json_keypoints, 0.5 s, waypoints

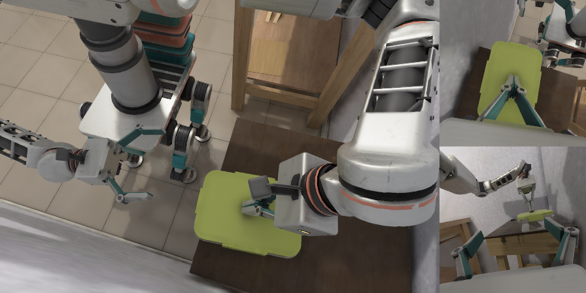R 350 282 553, -20 96 21, 98 20 0, 144. L 398 502 581, 5 -42 -91, -100 -10 -1, 0. Camera 507 482 1064, -41 -14 -90, -28 96 -2
{"right": {"points": [373.4, 166.8, 528.2, 269.4, 265.2, 553.2, 430.1, 298.4, 552.7]}, "left": {"points": [391.8, 552.8, 689.8, 387.9, 501.3, 581.0, 407.9, 503.2, 581.3]}}

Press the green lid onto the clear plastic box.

{"right": {"points": [374.1, 167.3, 527.3, 270.2, 265.7, 552.4, 430.8, 298.9, 551.6]}, "left": {"points": [392.0, 550.4, 668.5, 387.6, 499.1, 559.7, 407.5, 501.0, 559.8]}}
